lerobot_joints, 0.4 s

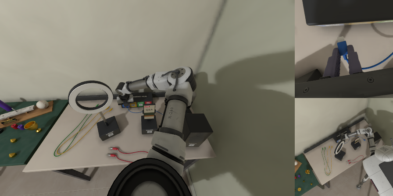R joints 24 109 -116 102 91 -55 62, 764 186 89, 23 5 -97, 26 -97 1, 16. Torso joints 668. Base. Camera 252 4 683, 72 3 -70, 4 -100 0
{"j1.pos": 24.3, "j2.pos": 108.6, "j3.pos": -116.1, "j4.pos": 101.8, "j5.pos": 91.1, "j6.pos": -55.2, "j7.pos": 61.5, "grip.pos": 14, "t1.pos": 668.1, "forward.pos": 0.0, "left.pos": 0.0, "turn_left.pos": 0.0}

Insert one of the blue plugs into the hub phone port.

{"j1.pos": 20.8, "j2.pos": 108.1, "j3.pos": -118.1, "j4.pos": 100.1, "j5.pos": 89.1, "j6.pos": -56.0, "j7.pos": 73.4, "grip.pos": 6, "t1.pos": 666.8, "forward.pos": 0.0, "left.pos": 0.0, "turn_left.pos": 0.0}
